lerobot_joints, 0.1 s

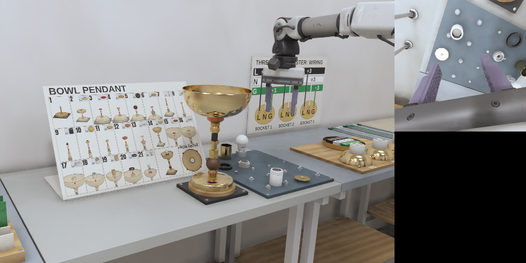R joints -105 108 88 112 72 85 -132, 545 333 229, 0 0 -100, 81 59 0, 60. Torso joints 650. Base. Camera -248 1183 425, 80 -56 -23, -57 -82 4
{"j1.pos": -105.3, "j2.pos": 108.2, "j3.pos": 88.2, "j4.pos": 112.0, "j5.pos": 72.4, "j6.pos": 84.7, "j7.pos": -132.4, "grip.pos": 55, "t1.pos": 650.4, "forward.pos": 0.0, "left.pos": 0.0, "turn_left.pos": 0.0}

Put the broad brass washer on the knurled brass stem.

{"j1.pos": -105.7, "j2.pos": 105.7, "j3.pos": 92.2, "j4.pos": 118.5, "j5.pos": 76.9, "j6.pos": 80.5, "j7.pos": -137.6, "grip.pos": 55, "t1.pos": 649.6, "forward.pos": 0.0, "left.pos": 0.1, "turn_left.pos": 0.0}
